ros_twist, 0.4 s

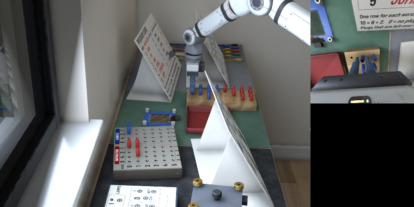R 520 -516 66, 1 0 -100, -12 -99 0, 18. Base. Camera 703 1344 880, -1 -90 -43, -100 2 0

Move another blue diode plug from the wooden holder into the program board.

twist: {linear: {x: 0.000, y: 0.000, z: -0.015}, angular: {x: 0.00, y: 0.00, z: 0.00}}
gripper: {position: 0.000}
cmd_vel: {linear: {x: 0.000, y: 0.000}, angular: {z: 0.000}}
